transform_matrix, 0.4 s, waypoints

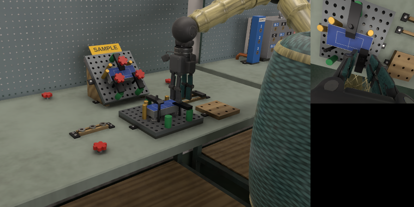R 521 31 105, -2 0 -100, -2 -100 0, 37. Base. Camera -259 804 489, 71 -60 -36, -63 -77 3
matrix: 1.000 -0.015 -0.015 0.521 -0.015 -1.000 0.004 0.031 -0.015 -0.004 -1.000 0.105; gripper: 0.037
base: 0.000 0.000 0.000

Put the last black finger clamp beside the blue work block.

matrix: 1.000 -0.015 -0.016 0.551 -0.015 -1.000 0.002 -0.016 -0.016 -0.002 -1.000 0.130
